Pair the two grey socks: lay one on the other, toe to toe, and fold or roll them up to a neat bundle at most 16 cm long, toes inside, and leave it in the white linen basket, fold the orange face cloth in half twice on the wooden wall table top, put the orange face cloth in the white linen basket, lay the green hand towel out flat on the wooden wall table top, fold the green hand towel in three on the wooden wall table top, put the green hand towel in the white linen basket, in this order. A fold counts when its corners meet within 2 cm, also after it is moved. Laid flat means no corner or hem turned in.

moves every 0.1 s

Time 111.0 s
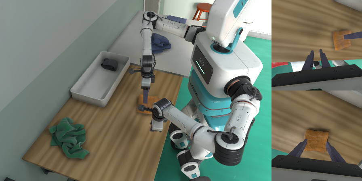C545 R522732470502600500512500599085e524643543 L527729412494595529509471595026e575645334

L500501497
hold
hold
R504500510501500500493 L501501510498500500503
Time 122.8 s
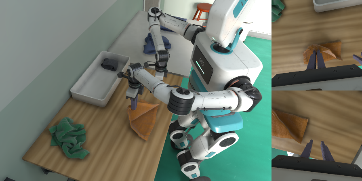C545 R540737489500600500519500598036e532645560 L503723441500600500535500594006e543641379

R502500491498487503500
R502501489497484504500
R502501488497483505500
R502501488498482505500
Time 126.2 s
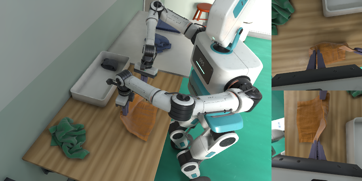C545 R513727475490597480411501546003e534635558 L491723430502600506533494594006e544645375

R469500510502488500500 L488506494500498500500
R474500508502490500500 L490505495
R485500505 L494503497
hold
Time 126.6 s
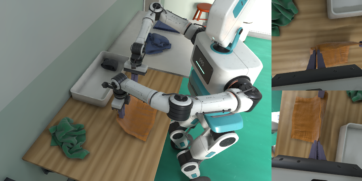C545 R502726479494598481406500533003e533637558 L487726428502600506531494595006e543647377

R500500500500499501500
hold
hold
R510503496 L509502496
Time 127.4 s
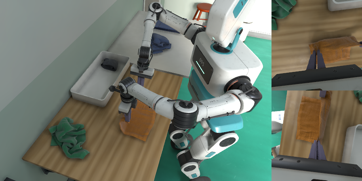C545 R513730474493598482405500533003e532636555 L497729424501600505532494595006e547646367

R531516488502500499500 L529516488e511500477
R530518489502499498500 L529518489e509501482
R528519490502499498500 L528519490
R525519491502500499500 L525520491499501500500
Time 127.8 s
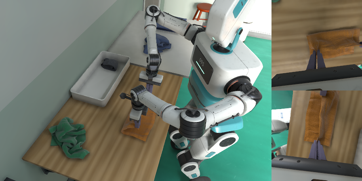C545 R526738470495599485405500532003e527638547 L509736419501600505532494595006e552647358

R523520491 L523520492498501500500
R521520492 L521520493497500500500
R518519494 L518520493496500501500
R514515495e495508485 L514519495
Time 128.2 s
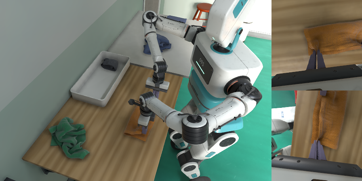C545 R535746466495599486405500533003e523644540 L519745416500600501533499594006e553650355

R511510496e496504489 L510517497
R506505498e498503495 L506510497
Re499502499 L502503499
hold
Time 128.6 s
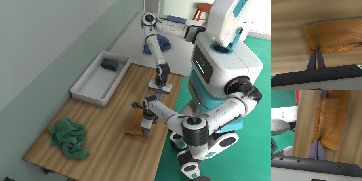C545 R538749465495599486405500532003e522645537 L521749415499600501533500594006e554651354

hold
L501503499
R500502500501500500512 L501504498499500499514
R502503499 L500505495
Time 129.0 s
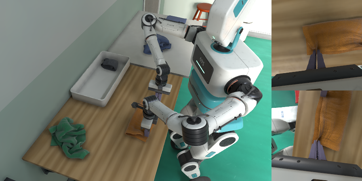C545 R538749465495599487405499533003e522645536 L521750415500600500533500594006e554651354

R505503499500500499523 L498505492499500499528
R506502498 L498504491
R506501498500500500525 L498504492500500500515
R504500498 L497504490
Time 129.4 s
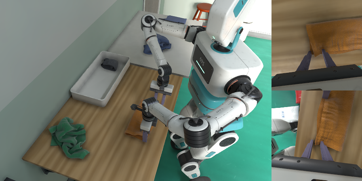C545 R541749464495599486405499533032e522646535 L520750411499600501533500594048e555651352

R504500498 L498504492
R505500498 L497502492
R507500498 L497500491
R512500497 L496500485
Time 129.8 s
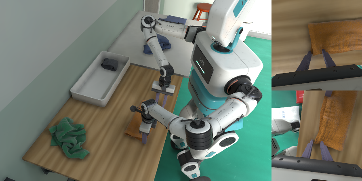C545 R544749464495599486406499533032e521646534 L519749408500600501533499594048e556651350

R515498497 L495498480
R513489500 L494489478
R509479504 L494479479
R504475507e506479510 L496473486
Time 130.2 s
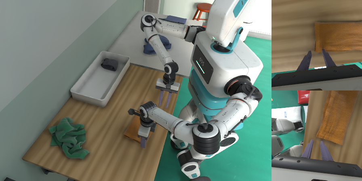C545 R549743465495599486406500533032e521644533 L517743399500600500533500595048e561649345

R500477508 L497475493
R499486505 L498485497
hold
L500500500
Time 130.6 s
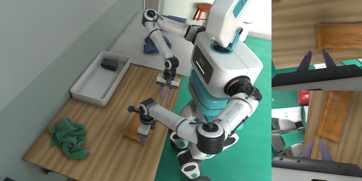C545 R549738466495599486405500533032e523639537 L517738398500600500533500594048e563646344

hold
R500500500
hold
hold
R499499500
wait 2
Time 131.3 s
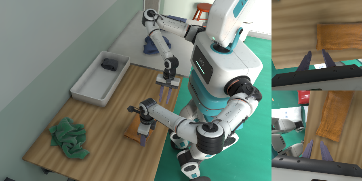C545 R548738466495599486405500533032e523638537 L517738398500600500533500594048e563646344

hold
R496501499500506498503 L501500502
R491501498500513496505 L502500504501501501503
R486501497500520494500 L502500507502502503500e501497500
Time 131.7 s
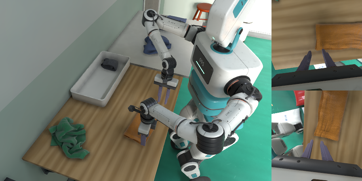C545 R546738466497599487411503545032e523639538 L517738400498600501534500594048e563646344

R484501496499526492508 L503501508502502504504
R483500495499528492500 L503501508502502504500
R481500496500529492503e501503502 L504501509502502503500
R481501496501529492500 L504501509502502503500
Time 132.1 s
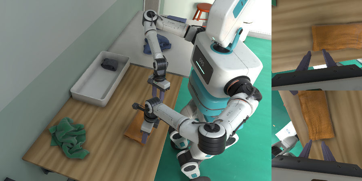C545 R538738463504599487440513579043e524642541 L519738403493600504537499593052e564645343

R481501496502528492504 L503500509502502504503
R482501496502528492500 L503500509502502504500
R482501495502528493503 L504501509501503503500
R480500494503528493500 L504501511501503504500
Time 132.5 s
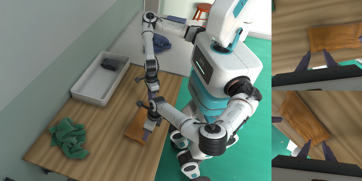C545 R529739461511599487480515597050e523644540 L520738408487599506540500591055e564645342

R479500491503528492505 L504501514502502504504
R477501485504528491500 L505501520502502504500
R473501479504527490505 L505501528503502505500
R470501471504524490500 L506501537503502506500
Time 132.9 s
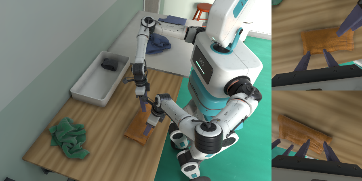C545 R518739453520597487524508597060e521647533 L522739418480597510543500590059e562646345

R469501465504521491500 L507501542503502506503
R474501469504516493500 L506501537502501505500e481502524
R481501477502510496500 L504500527502501504500e487500518
R490501488501505499500 L503500515
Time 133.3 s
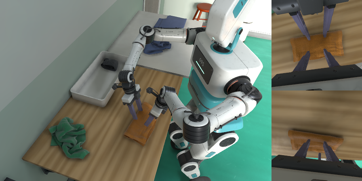C545 R509739441527595487544500590060e519652517 L524739432473596513545500589062e554647354

R497500496500502500503
hold
hold
hold
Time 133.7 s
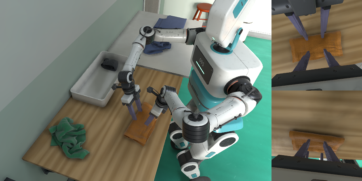C545 R509739441527595487545500589063e519653516 L524739433473595513545500589062e554648355

hold
hold
hold
R500508500 L500507500
R500515500 L500515500
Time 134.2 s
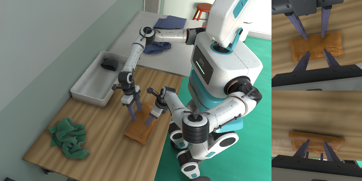C545 R509741441527595487545500589063e519654516 L524741433473595513545500589062e554648355

R500519499 L500519500
R500519499 L500519499
R500518500 L500518499
R500516500500500500497 L500515500
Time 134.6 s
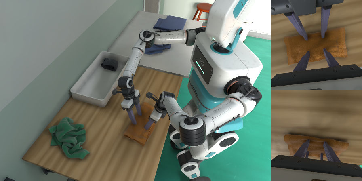C545 R509749440527595487545500589062e519658514 L524749433473595513545500589061e553654356

R499510500500500501490 L500510500
R499508500500500501493 L500508499500500499494
hold
hold
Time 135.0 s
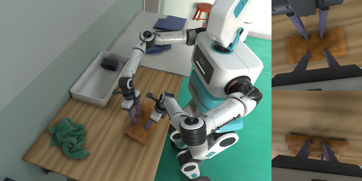C545 R509749440526596487545500589055e519659514 L524749433473595514545500589058e553654356

hold
hold
hold
R500508501500499500494 L500508499500499499493
hold
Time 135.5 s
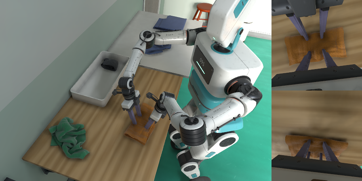C545 R509749440526596487544500590055e519659514 L524749433473595514545500589050e553654356

R500508501500500500490 L501509499499500499492
R500508501500500500490 L501508499
R500508501501500499490 L501508498500500499493
hold
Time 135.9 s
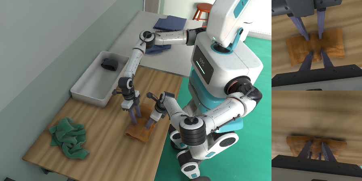C545 R509749440527596487545500589046e519659513 L524749433473595514545500589037e552654356

R500508501500500500490 L500509498500499499492
L500508498
R500508502500500500490 L501508498499500499490
R500508502501500500490 L501508498499500499490
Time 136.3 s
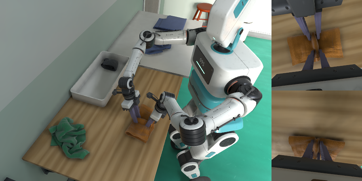C545 R509749440526596486545501589028e519659514 L524749433473595514545500589023e552654356

R500509502501499500490 L501509498499500499490
R500508502501499499490 L501508498500500499490
R500507502501500499490 L501508497500500499492
R500508502501500500490 L501508497499500498492
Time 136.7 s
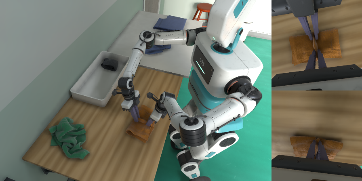C545 R509749440527595487545500590013e519659513 L524749433472595514545500589010e553655356

R500508502500500500494 L501508497499500498495
R500507502500500500494 L501508497499499499495
R500507502501500500495 L501508498499499499495
R500508502501500500495 L501508498499500499495
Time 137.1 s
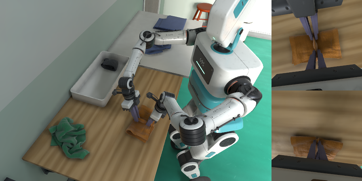C545 R509749440526596486545501589009e519659514 L524749433472595514545500590009e552654356

R500506502501500500495 L501506497
R498497501500500500500e500493501 L500497496498500499500
R496484499498500501500 L498485495497500500500
R494468497496500502500 L495469494496500502500
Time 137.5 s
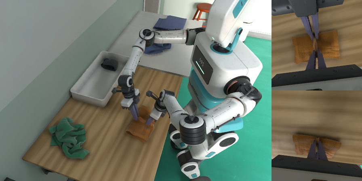C545 R508744439525595484545503589008e519656515 L523744432472595511545503589008e553652356

R493457495495501503500 L494457494494501502500
R492453494495501503500 L493454493494501502500
R490455494495500503500 L492456492494501503500
R484462487494501504500 L484464486493501503500
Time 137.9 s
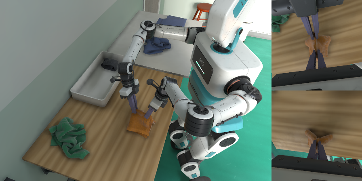C545 R504725436521595476545512588008e519647519 L519724428468595504546512588008e555639356

R475471480493502504500 L475473479492502504500
R468482475492503504500 L469483473493503504500e508487495
R466490472492503505500 L466490469493503504500
R465493471493504505500 L465493469492503504500
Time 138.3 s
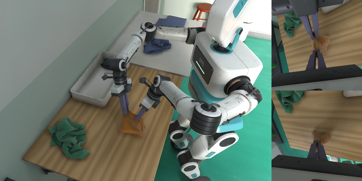C545 R491717425514593465548524585008e519646514 L506717416463593495549524584008e558633353

R465493472493504505500 L465494469492503505500
R470494476493503505500 L470495473494502504500
R476496482495503504500 L476496479495502503500
R486498490 L486498488
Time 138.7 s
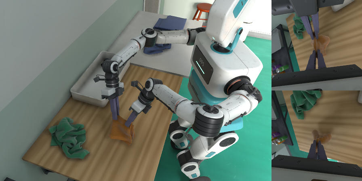C545 R479715415509590457550533580008e520650503 L494715406458590489550533580008e560633351

R495499497499501501500
hold
hold
L500501500499500500500
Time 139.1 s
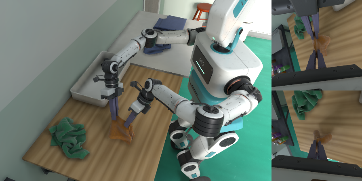C545 R479715415508590457550534580008e521650502 L493715405458590488550534580008e560633351

R499500500
hold
hold
hold
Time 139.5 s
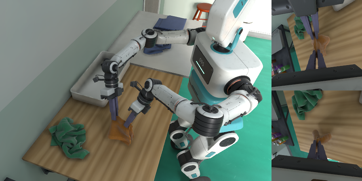C545 R479715415508590457550534580008e521650502 L493715405458590488550534580008e559633352

hold
hold
hold
hold
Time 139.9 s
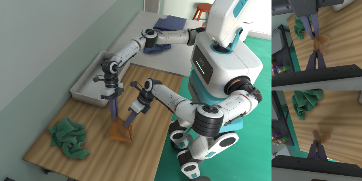C545 R479715415508590457550534580008e521650502 L493715405458590488550534580008e559633352

hold
hold
hold
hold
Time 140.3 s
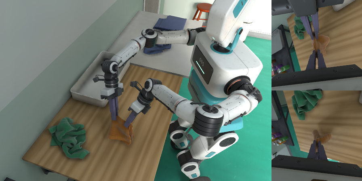C545 R479715415508590457550534580008e521650502 L493715405458590488550534580008e559633352

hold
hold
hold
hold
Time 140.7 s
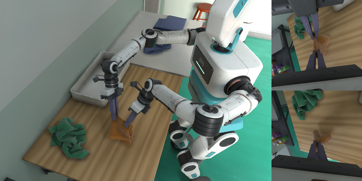C545 R479715415508590457550534580008e521650502 L493715405458590488550534580008e559633352

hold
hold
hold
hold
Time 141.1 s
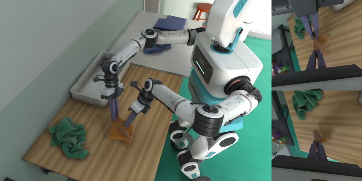C545 R479715415508590457550534580008e521650502 L493715405458590488550534580008e559633352

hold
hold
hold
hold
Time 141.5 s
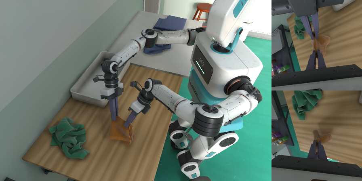C545 R479715415508590457550534580008e521650502 L493715405458590488550534580008e559633352

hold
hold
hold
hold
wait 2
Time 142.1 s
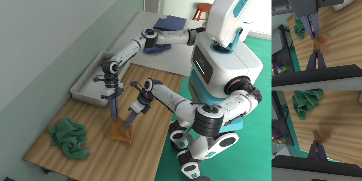C545 R479715415508590457550534580008e521650502 L493715405458590488550534580008e559633352

R503509506498500501500 L504508505499500501500
R507517513497500502500 L509517512497500502500
R512521521495500504500 L514521521494500503500
R517522528493500505500 L518521527493500504500
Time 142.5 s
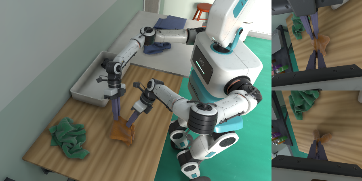C545 R482721419505588453549539578008e519651514 L497721411455588484549539578008e555635357

R521519534491500505500 L522519532492500505500
R523516536491500505500 L523516534490500506500
R522519534491500506500 L523519533490500506500
R521524532490500506500 L521524531490500506500
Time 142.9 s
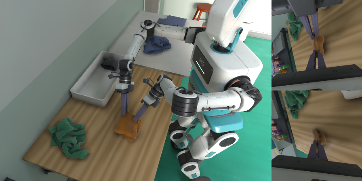C545 R491729434498581442545553572008e522655540 L506729425448581473545553572008e544639377

R520528529490500505500 L519527529491500506500
R518528528492500505500 L519528528492500505500
R517526526495500503500 L518526525495500503500
R516522524e514507522 L516522523
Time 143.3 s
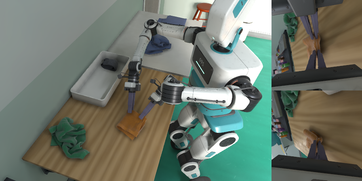C545 R499741447493574433541564565008e530663556 L514741437442573464541564565008e540650400

R514516521 L514516520499500500500
R511511517500500501500 L511510517
R507507510 L507505510
R502502503 L503502503
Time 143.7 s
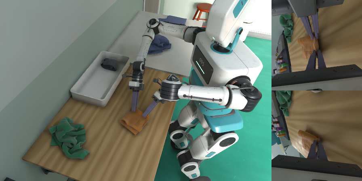C545 R503746454492573432540565564008e534664562 L518746445442573463541565564008e540656409

hold
hold
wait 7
R500500501500500500518 L500500500500500500518
hold
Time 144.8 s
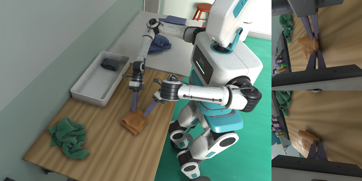C545 R503746454492573432540565565008e534664562 L518746445442573464541564565008e540656408

hold
hold
hold
hold
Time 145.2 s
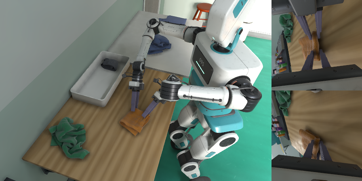C545 R503746454492573432541564565026e534664562 L518746445442573464541564565026e540656408

hold
hold
R502497502501500499500 L502497503501500500500
R505491508502500498500 L506491509502500499500
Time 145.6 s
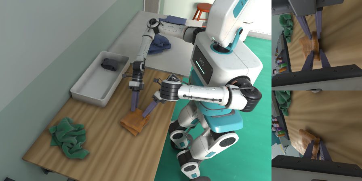C545 R504746454493574433541564565026e534663563 L519746445442573464541564565026e540655409

R504485515506500496507 L510485510504501494504
R498480520511500493500 L513480505506503485500
R491478521515500491513 L512480495508505478508
R485481520518501489500 L509484486510508475500
